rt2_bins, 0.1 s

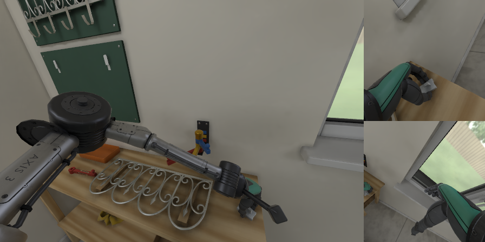R 419 -349 563, 0 0 -100, 100 0 0, 96, tips 15 -12 123, 21 106 124, 4 106 125, -13 107 122, -28 104 102. L 508 -39 15, 0 -2 -100, -85 53 -1, 28, tips 15 -22 125, 24 -65 126, 6 -64 126, -10 -40 66, -21 -39 59. Base. Head 21 14. Camera 178 33 467, 84 34 -41, 34 -94 -7

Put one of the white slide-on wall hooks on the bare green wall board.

0 128 128 128 128 128 128 0 128 128 128 128 128 128 128 128 128 128 128 128 128 128 128 128 128 129 128 128 128 224 128 128 128 128 128 128 128 128 128 128 128 128 128 128 128 128 128 128 128 128
